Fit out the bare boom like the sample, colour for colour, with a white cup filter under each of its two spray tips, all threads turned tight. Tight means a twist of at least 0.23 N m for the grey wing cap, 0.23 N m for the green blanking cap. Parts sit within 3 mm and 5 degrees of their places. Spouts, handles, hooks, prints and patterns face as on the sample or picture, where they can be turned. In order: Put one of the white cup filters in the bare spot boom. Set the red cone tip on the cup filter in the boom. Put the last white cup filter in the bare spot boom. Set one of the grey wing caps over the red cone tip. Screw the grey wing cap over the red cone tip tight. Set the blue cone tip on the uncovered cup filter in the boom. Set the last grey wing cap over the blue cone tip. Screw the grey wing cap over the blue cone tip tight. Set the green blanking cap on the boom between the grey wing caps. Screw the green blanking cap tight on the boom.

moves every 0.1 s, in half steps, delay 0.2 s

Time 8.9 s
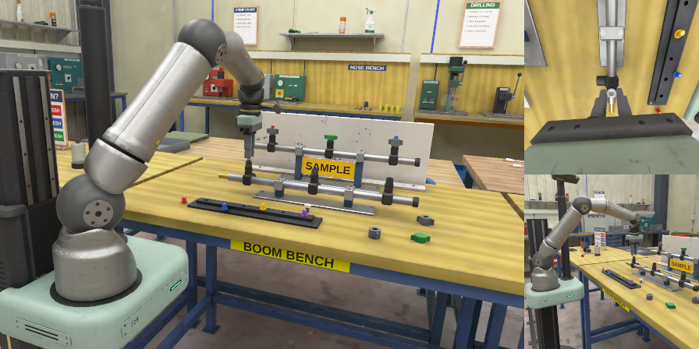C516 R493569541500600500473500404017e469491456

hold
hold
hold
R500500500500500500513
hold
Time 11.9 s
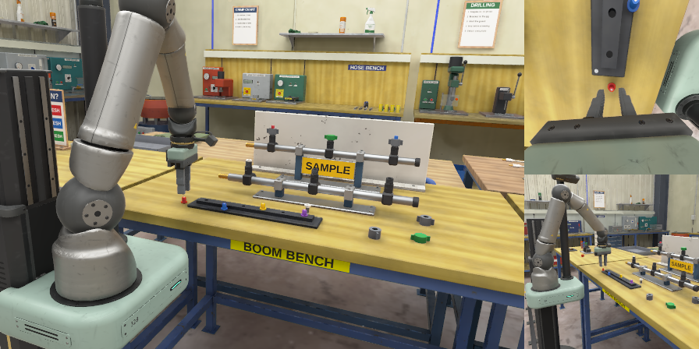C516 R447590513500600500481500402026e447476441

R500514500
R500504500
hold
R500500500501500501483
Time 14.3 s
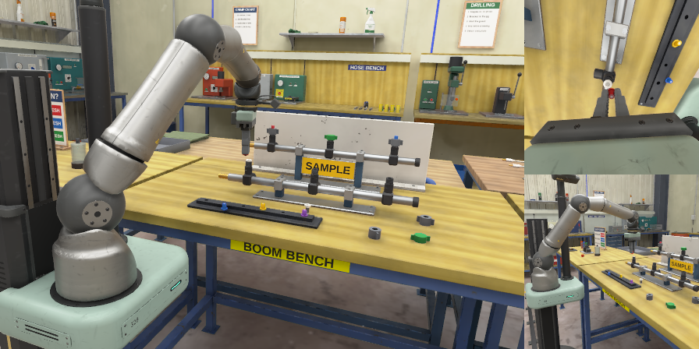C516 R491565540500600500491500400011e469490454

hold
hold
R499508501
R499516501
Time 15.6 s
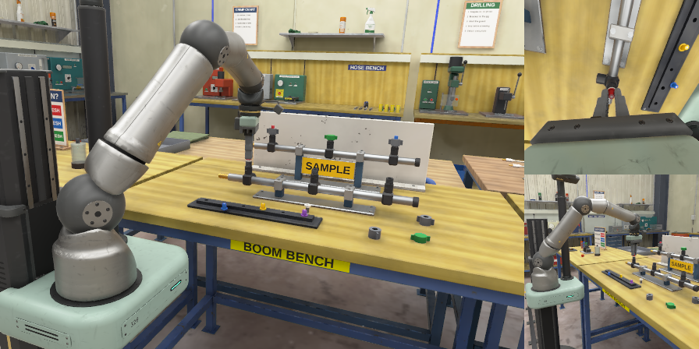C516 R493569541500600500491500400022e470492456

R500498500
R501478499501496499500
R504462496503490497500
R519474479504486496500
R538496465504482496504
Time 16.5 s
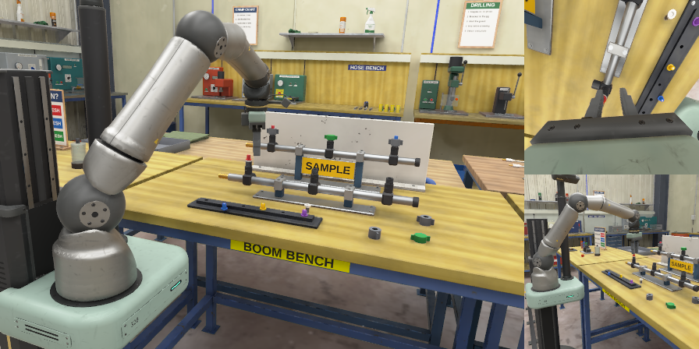C516 R500564535504600504507504400030e470488448

R568534432505466486500e508490445
R567534431504466487500
R564530434504468487500
R559528440504468487500
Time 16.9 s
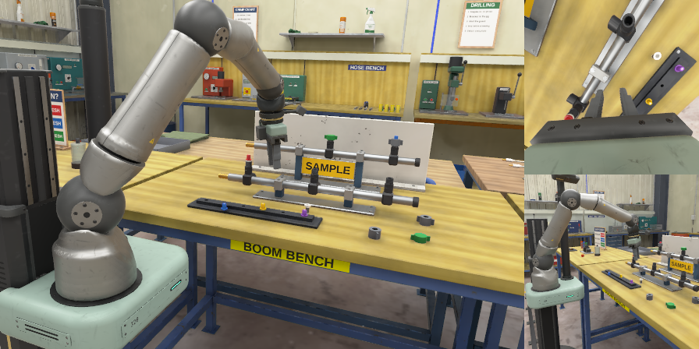C516 R514571521512599511534506406030e472486436

R548524452502468486500
R540524463502470486500
R536530465501476490500
R536538465501484493500
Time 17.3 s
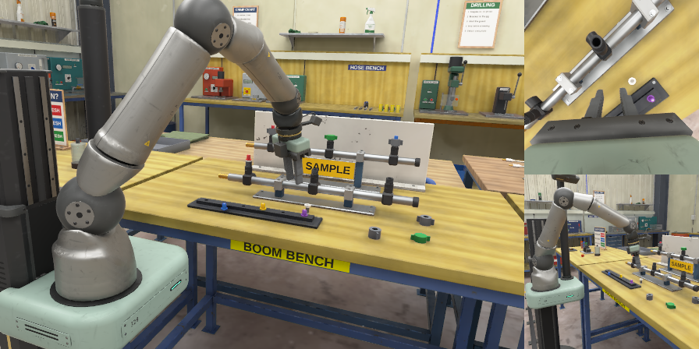C516 R527577508518597517557504418030e474485426

R526538475500490494500
R511530488500492494500
R503516497
hold
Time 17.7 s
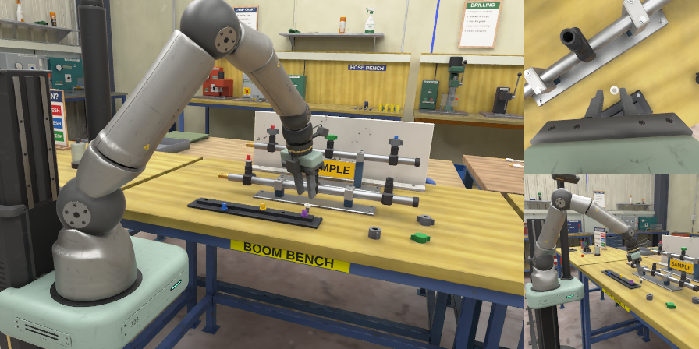C516 R534585501521595521568501427030e478488421

R500500500
hold
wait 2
R500512500
R501522499
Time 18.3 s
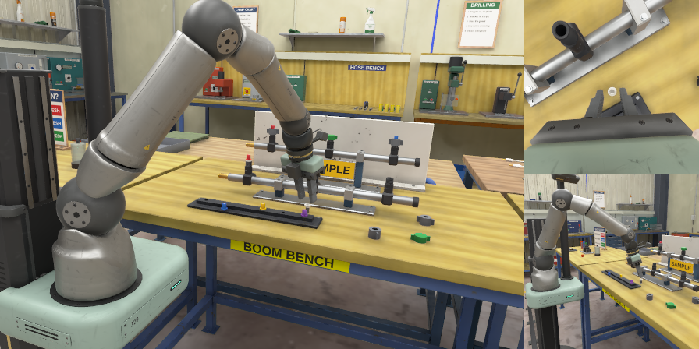C516 R535587500522595521569500428030e478488421

R503522500
R500516500
R500508500
R500502500
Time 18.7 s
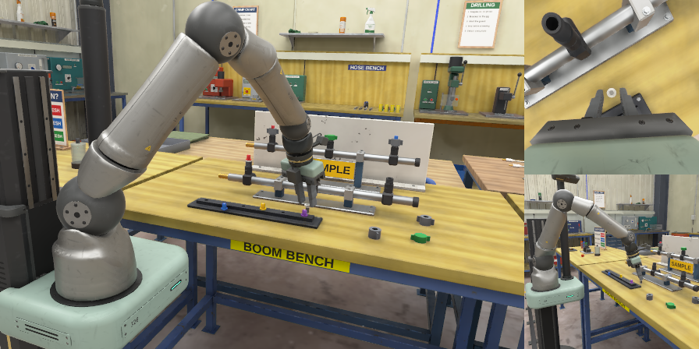C516 R535591500522595522569500428030e480489422

hold
R500500500500500500484
hold
hold
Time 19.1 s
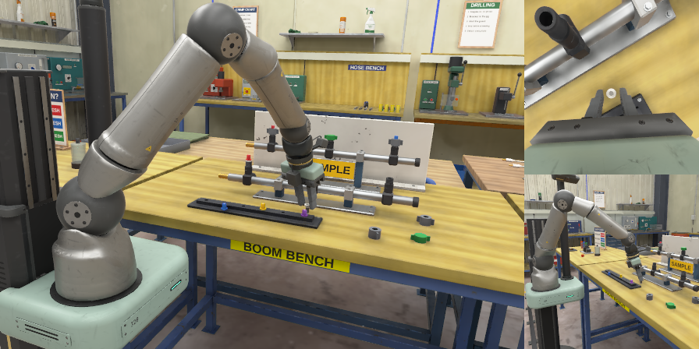C516 R535592500522595521569500428030e480489422

hold
R501488501
R501466501
R523450502
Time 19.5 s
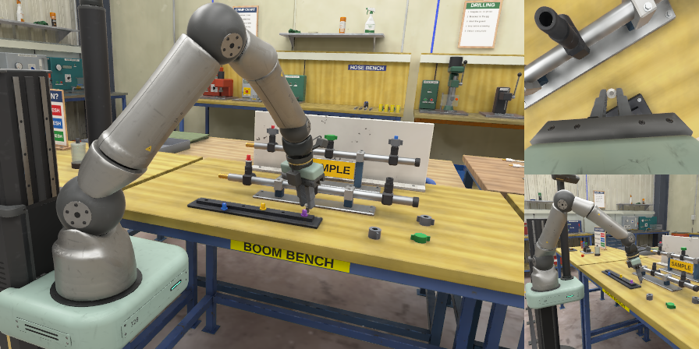C516 R535592500522595521569500428017e480489422

R560446504500498500500e524518486
R586448504e544534491
R596452505
R598454506
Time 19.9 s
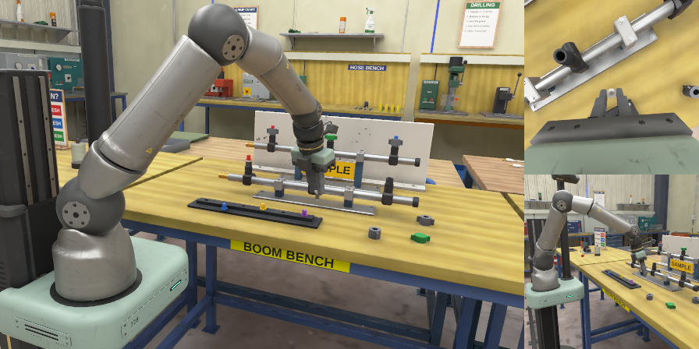C516 R544581501522595522570500429017e481490420

R601456506500498500500
R601456506
R599456508
R595460506
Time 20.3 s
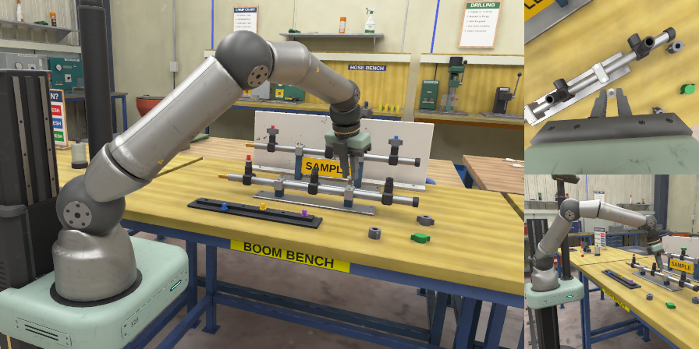C516 R566570503521595522571501430017e492500423

R588466505500500497500
R570478505
R547494503
R526502502
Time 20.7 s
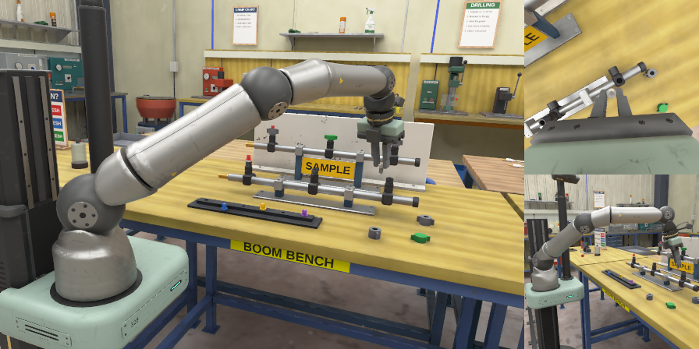C516 R586562504521595522571500430017e502514434

R510500501
R503498500
hold
hold
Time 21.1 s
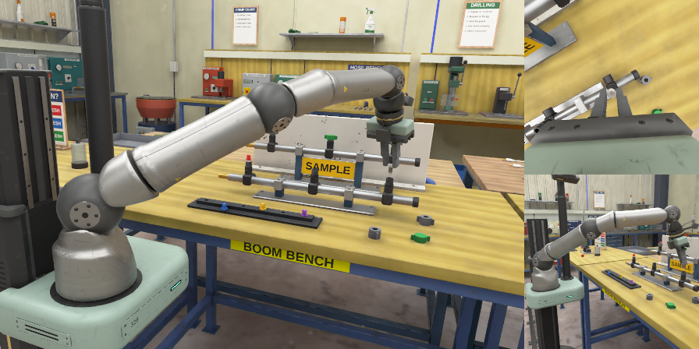C516 R591562504522595522571500430017e504521441

R500512500
R501526499
R501530499
R501528499
R500522500
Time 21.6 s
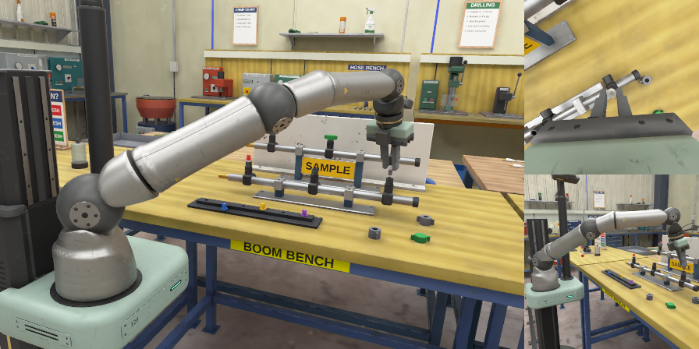C516 R591565504522595522571500430017e505521440

R500518500
R500508500
hold
hold
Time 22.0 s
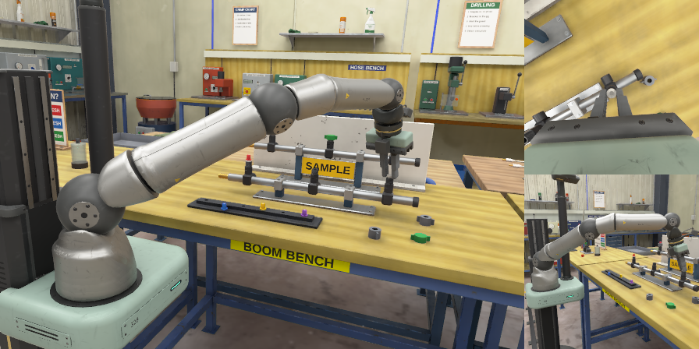C516 R591570504522595522571500430017e505521438

R500500500500500500513
hold
hold
hold
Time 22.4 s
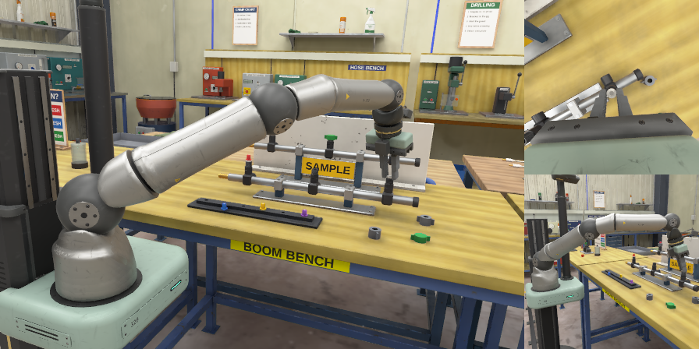C516 R591570504522595522571500430030e505521438

R500498500500498500500
R497482497499496501500
R495470490496492502500
R488482475493486502500
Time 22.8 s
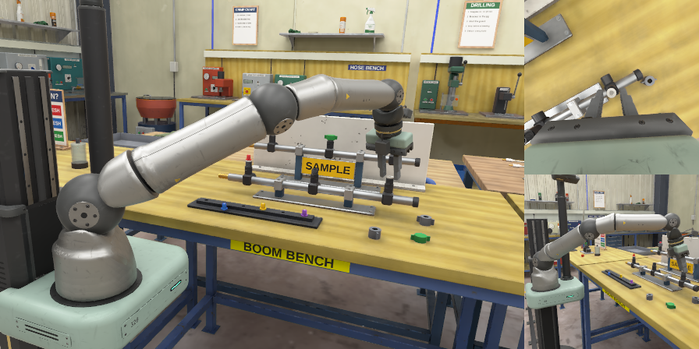C516 R591570504522595522572500430030e505521438

R479504458490482502510e497478456
R473516444487478505500
R468524437486474506500
R464530431486470506500
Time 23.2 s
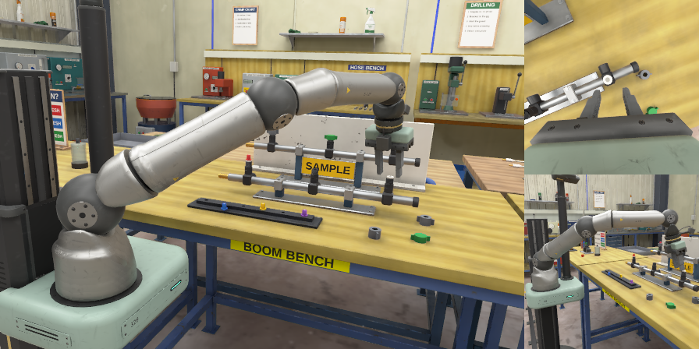C516 R587568497518597518579497439040e504518434

R462532424486468506500
R463532425486470506500
R465532432486470509500
R471528443488470510500
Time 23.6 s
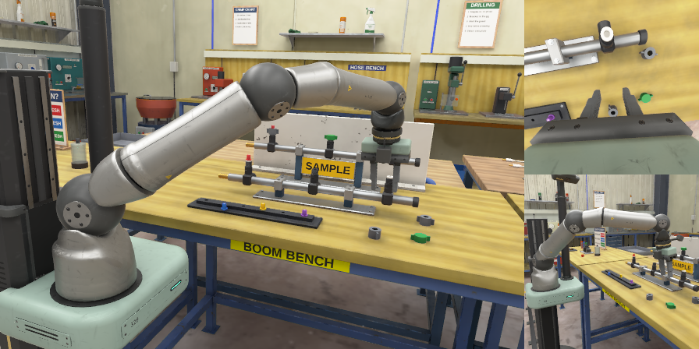C516 R580574481510599511591495460040e502512421

R477528451489472509500e500504470
R479532455492478506500e500504467
R479540458493486504500
R485538472496490504500
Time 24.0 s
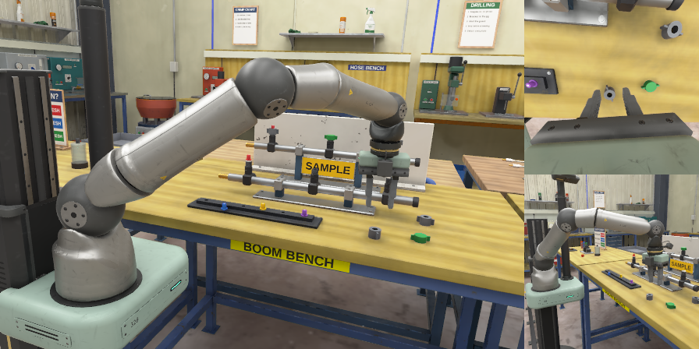C516 R573581469503600503598498481040e501511413

R494528489497492503500
R500516497
R500504500499498501500
hold
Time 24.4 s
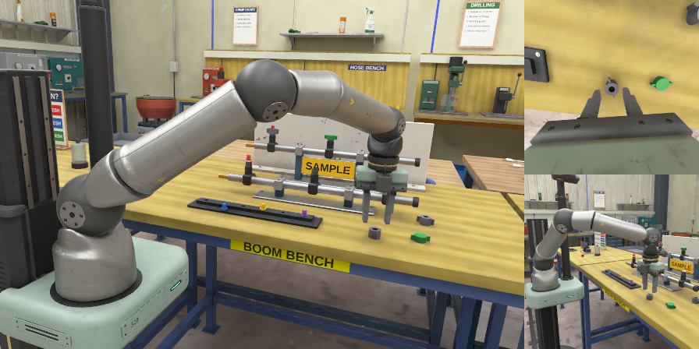C516 R571588464500600500599500488040e501511408

hold
R500518500
R500536500
R501538501
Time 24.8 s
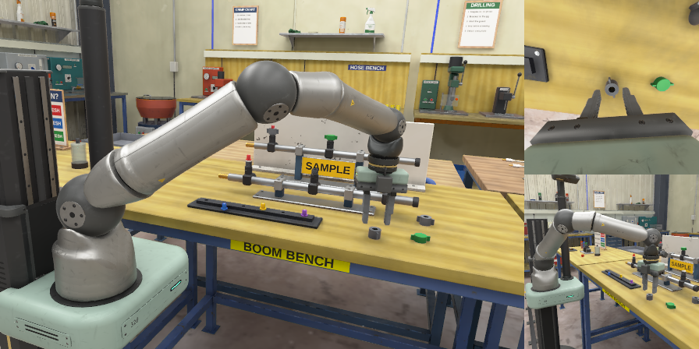C516 R571589463500600500599500489040e502512409

R500530500
R500520500
R500506500
hold
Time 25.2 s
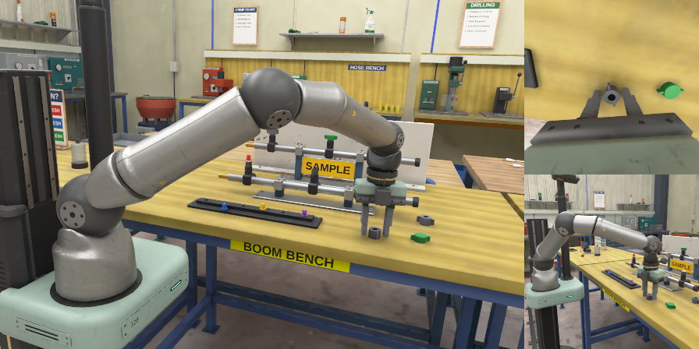C516 R571597463500600500599500489040e503514408

R500498500500500500479
R500500500
hold
hold
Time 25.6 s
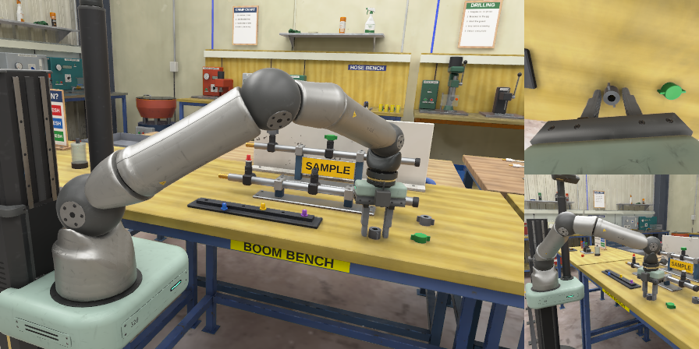C516 R571597463500600500599500489027e503515408

R500496500
R499480501500500500491
R495460506
R473454526500496500500
R448460553500494500500e479468511
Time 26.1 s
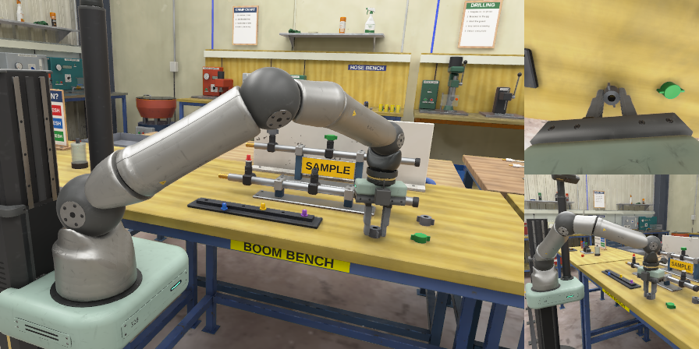C516 R571595464500600500599500489027e503514409

R435466567500492500500
R433470569500492500500
R430472572500492500500
R429474570500492500500
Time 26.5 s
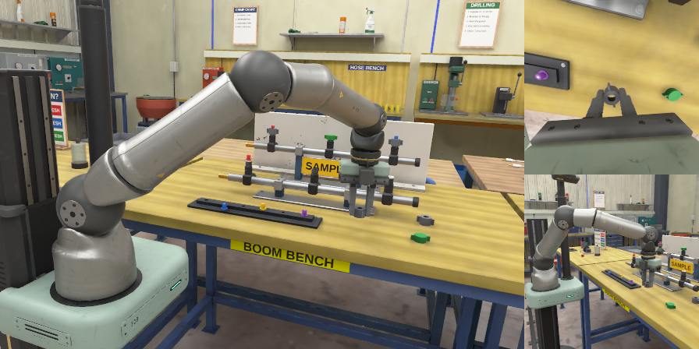C516 R561586473500600500600500493027e498507411

R429474570501494501500
R432474570501494501500e484484529
R432474570499494501500e486488530
R429474570500492500500
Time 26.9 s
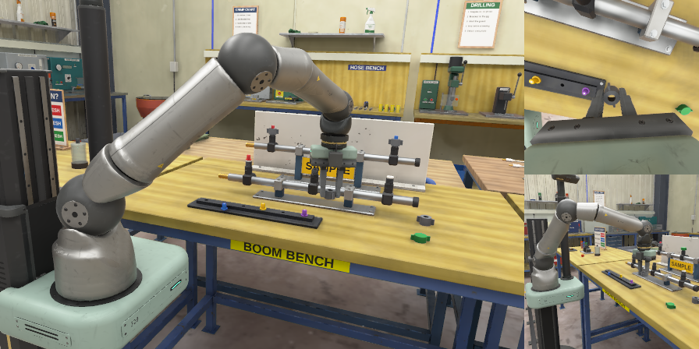C516 R545580489500600500600500499027e493500418

R429474570500492500500
R432474570501494501500
R432474570501494501500
R432474570500492500500
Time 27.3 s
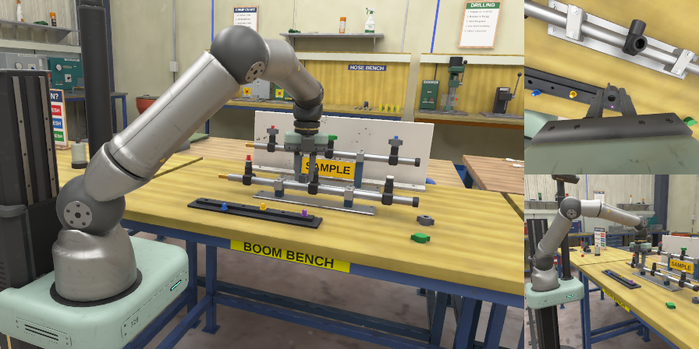C516 R529574505500600500600500504027e489497426

R430474572500492500500
R430474572500494500500e489502547
R432474570500492500500e490506548
R433476569500492500500e488506551
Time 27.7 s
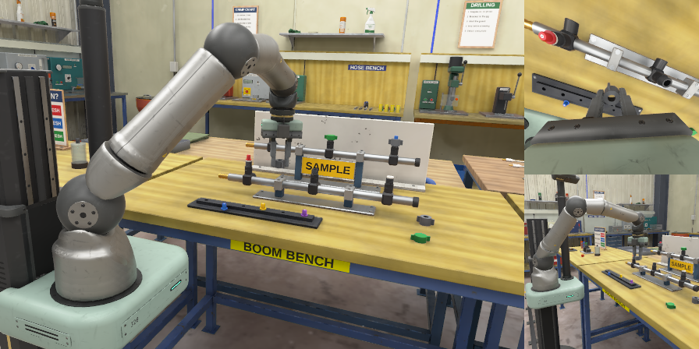C516 R513568521500600500600500510027e485495436

R436482563500492500500
R445488553
R463498537501496501500
R478508523
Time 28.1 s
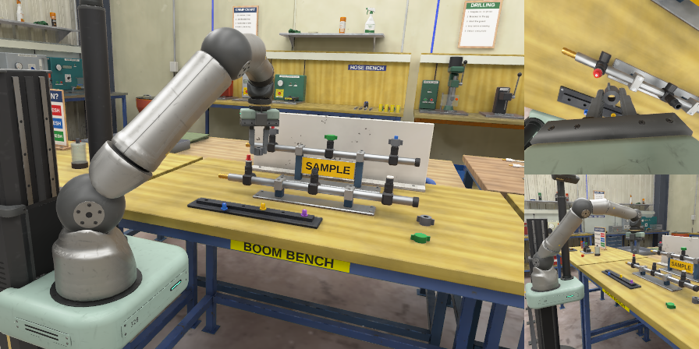C516 R498563536500600500599500516027e482496447

hold
R497502503
hold
hold
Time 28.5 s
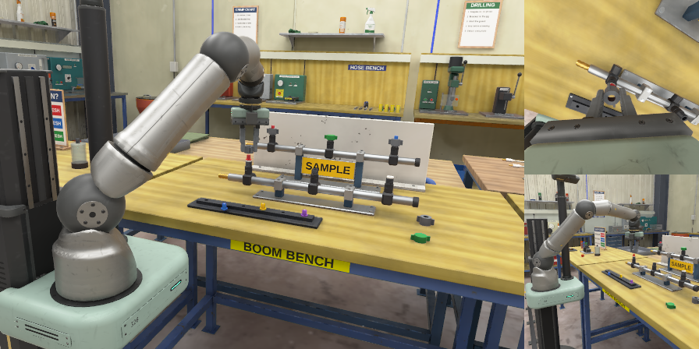C516 R492563541500600500598500517027e481498452

R501514499
R504528498
R503532500
R500530500
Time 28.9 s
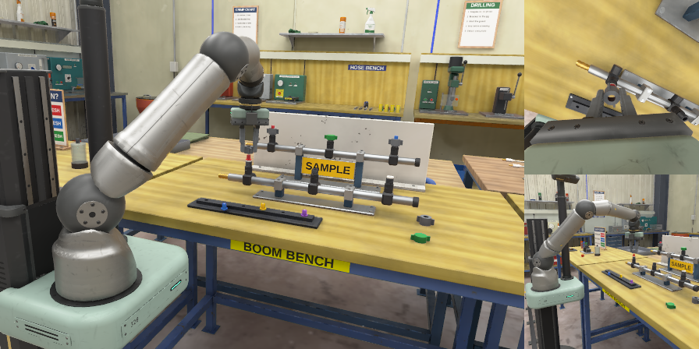C516 R492564541500600500598500517027e481498452

R500526500
R500518500500502500500
R500508500500516500500
R500506500499532499500
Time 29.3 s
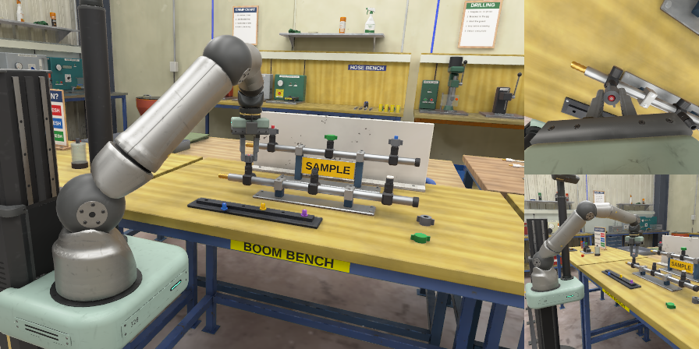C516 R493571541500600500598500517027e482499452

R500506500499538499500
R500506500500534500518
R500506500500522500500
hold
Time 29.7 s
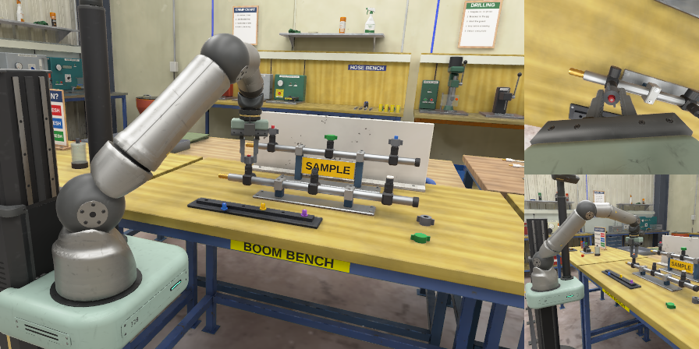C516 R493572541500600500600500498027e481498453

R500498500
hold
hold
hold
